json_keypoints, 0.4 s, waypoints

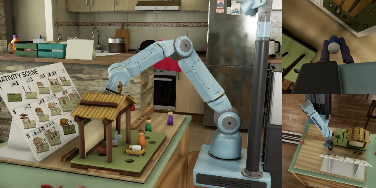R 542 369 59, 30 30 -91, 70 -71 0, 24. Base. Camera -1 1565 446, 29 -93 -21, -95 -30 0
{"arm": {"points": [505.6, 333.5, 168.3, 526.0, 384.8, 59.5, 557.1, 353.4, 59.4]}, "base": [0.0, 0.0, 0.000]}

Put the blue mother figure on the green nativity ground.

{"arm": {"points": [448.0, 328.8, 247.0, 473.2, 376.3, 138.3, 496.8, 351.1, 138.3]}, "base": [0.1, 0.1, 0.000]}
